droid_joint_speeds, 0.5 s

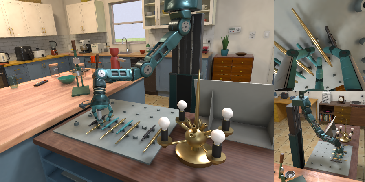R joints 32 44 54 29 -82 117, 566 -265 43, -9 -8 -99, -86 -50 12, 30, tips 0 -24 151, 20 12 152, -20 12 152. Torso joints 743. Base. Camera 1201 335 481, -82 -48 -31, -49 87 -6

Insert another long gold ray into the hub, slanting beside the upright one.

[-0.01, 0.00, -0.08, 0.00, 0.08, -0.02, 0.78, 0.000, -0.011, 0.007, 0.020, 0.012, 0.010, -0.014, 0.008, 0.009, 0.000, 0.000, 0.000, 0.000]
